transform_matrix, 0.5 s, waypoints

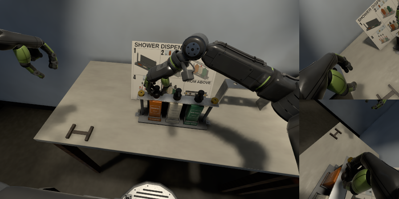R 460 27 181, 0 -1 -100, 3 100 -1, 24, tips 14 27 124, 21 66 126, 3 66 125, -12 60 122, -28 62 109. L 398 380 309, 0 -1 -100, -99 17 0, 33, tips 15 -23 125, 23 -71 125, 7 -71 125, -10 -40 66, -21 -39 59. Base. Head 7 50. Camera 99 12 569, 64 8 -77, 12 -99 0
right matrix: -0.999 0.033 0.004 0.460 0.033 0.999 -0.015 0.027 -0.004 -0.014 -1.000 0.181; gripper: 0.024; thumb: 0.014 0.027 0.124; index: 0.021 0.066 0.126; middle: 0.003 0.066 0.125; ring: -0.012 0.060 0.122; little: -0.028 0.062 0.109
left matrix: -0.172 -0.985 0.002 0.398 -0.985 0.172 -0.006 0.380 0.006 -0.003 -1.000 0.309; gripper: 0.033; thumb: 0.015 -0.023 0.125; index: 0.023 -0.071 0.125; middle: 0.007 -0.071 0.125; ring: -0.010 -0.040 0.066; little: -0.021 -0.039 0.059
base: 0.000 0.000 0.000
head: 0.122 0.873

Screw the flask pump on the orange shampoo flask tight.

right matrix: -0.578 0.816 -0.006 0.459 0.816 0.578 -0.010 0.029 -0.005 -0.011 -1.000 0.182; gripper: 0.009; thumb: 0.018 0.054 0.115; index: 0.020 0.048 0.120; middle: 0.004 0.057 0.122
left matrix: -0.172 -0.985 0.002 0.398 -0.985 0.172 -0.005 0.380 0.004 -0.003 -1.000 0.309
